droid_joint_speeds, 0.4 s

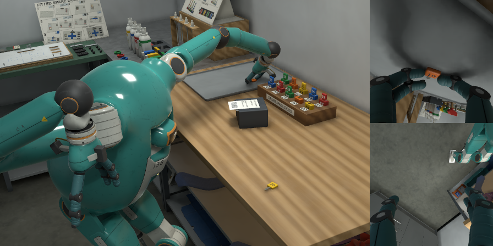R joints 127 146 -68 129 122 -115 -72, 202 -464 254, 0 0 -100, 0 100 0, 126, tips 0 -75 146, 12 74 147, -12 74 147. L joints 59 100 -82 47 -86 72 -143, 218 861 11, -49 40 -77, -43 -88 -19, 20, tips 0 19 130, 12 -19 131, -12 -17 130. Torso joints 388. Base. Camera 712 -1125 818, -35 82 -45, 93 36 -8

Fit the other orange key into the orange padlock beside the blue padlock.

[0.00, 0.00, 0.00, 0.00, 0.00, 0.00, 0.00, 0.00, 0.000, 0.000, 0.000, 0.000, 0.000, 0.000, 0.000, 0.000, 0.000, 0.00, 0.00, 0.00, 0.01, 0.00, 0.00, 0.00, 0.97, 0.000, -0.013, -0.005, 0.000, 0.010, -0.003, 0.000, 0.009, -0.004, 0.000, 0.000, 0.000, 0.000]
